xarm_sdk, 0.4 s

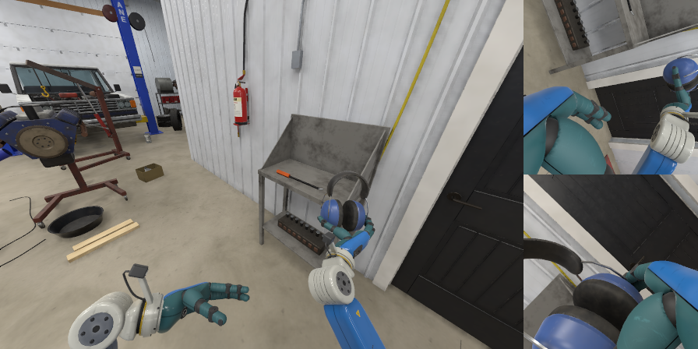R 568 -250 1178, 100 0 0, 0 -100 0, 96, tips 15 -23 117, 20 114 116, 4 113 121. L 342 59 1150, -23 -97 12, -72 25 64, 96, tips 15 12 123, 21 -106 124, 4 -106 125. Base. Head 0 27. Camera 145 2 1545, 89 0 -46, 0 -100 0
right.set_servo_cartesian([567.6, -249.9, 1177.8, 77.6, -89.9, 102.6])
right.set_gripper_position(850)
right.move_thumb(14.8, -22.6, 117.3)
right.move_index(20.5, 114.4, 116.3)
right.move_middle(3.8, 113.3, 120.7)
left.set_servo_cartesian([341.6, 58.8, 1150.2, 79.2, -49.1, -5.1])
left.set_gripper_position(850)
left.move_thumb(15.1, 12.0, 123.1)
left.move_index(21.2, -105.6, 124.2)
left.move_middle(4.1, -106.2, 125.3)
base.move(0.0, 0.0, 0.0)
head.move(0.1, 26.9)

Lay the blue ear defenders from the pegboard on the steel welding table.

right.set_servo_cartesian([566.8, -250.8, 1178.4, 49.1, -89.8, 131.1])
right.move_thumb(14.2, 2.4, 124.3)
right.move_index(20.0, 101.4, 119.7)
right.move_middle(5.2, 94.2, 123.7)
left.set_servo_cartesian([340.8, 58.0, 1150.5, 79.4, -49.2, -5.2])
base.move(108.0, 31.8, -3.4)
